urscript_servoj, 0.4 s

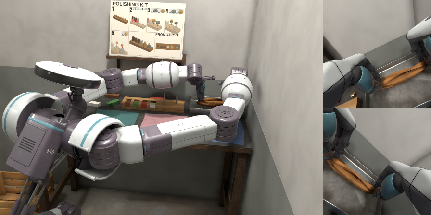R joints -42 135 93 62 90 -51 -12, 1061 -379 879, 22 -8 -97, 88 44 17, 0, tips 21 48 155, 30 66 155, 6 65 155. L joints 137 -3 -84 61 45 -89 91, 984 -207 877, 21 -7 -97, -88 -44 -16, 0, tips 22 -48 154, 30 -65 155, 6 -65 152. Torso joints 169. Base. Camera -566 -870 1582, 77 47 -43, 53 -85 3
servoj([-0.7286, 2.3582, 1.6278, 1.0741, 1.5637, -0.8984, -0.2099]) # right
rq_move(255) # right
set_thumb([0.021, 0.048, 0.155]) # right
set_index([0.030, 0.066, 0.155]) # right
set_middle([0.006, 0.065, 0.155]) # right
servoj([2.3892, -0.0443, -1.4656, 1.0710, 0.7896, -1.5461, 1.5822]) # left
rq_move(255) # left
set_thumb([0.022, -0.048, 0.154]) # left
set_index([0.030, -0.065, 0.155]) # left
set_middle([0.006, -0.065, 0.152]) # left
set_torso([0.169])
set_base([0.000, 0.000, 0.0000])

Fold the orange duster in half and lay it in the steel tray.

servoj([-0.7098, 2.3398, 1.6590, 1.0976, 1.5608, -0.8905, -0.2117]) # right
set_thumb([0.024, 0.075, 0.145]) # right
set_index([0.029, 0.050, 0.149]) # right
set_middle([0.006, 0.057, 0.151]) # right
servoj([2.4364, -0.0521, -1.4831, 1.0775, 0.7798, -1.5672, 1.5972]) # left
set_thumb([0.024, -0.071, 0.144]) # left
set_index([0.029, -0.050, 0.148]) # left
set_middle([0.006, -0.062, 0.151]) # left
set_torso([0.167])
set_base([0.000, 0.000, 0.0001])
